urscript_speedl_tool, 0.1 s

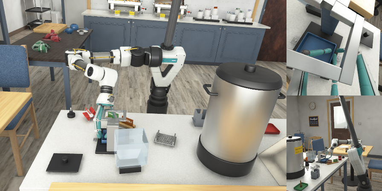R -145 669 887, -2 82 -57, -100 1 5, 15, tips 0 -18 197, 13 7 199, -7 6 197. Base. Camera 700, 3 45 89, 100 -8 0

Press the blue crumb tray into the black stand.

speedl(in_tool([0.000, 0.000, 0.000, 0.00, 0.00, 0.00]), a=5)
rq_move(215)
set_thumb([0.000, 0.013, 0.000])
set_index([0.000, 0.000, 0.000])
set_middle([-0.028, -0.002, -0.007])
set_base([0.000, 0.000, 0.00])
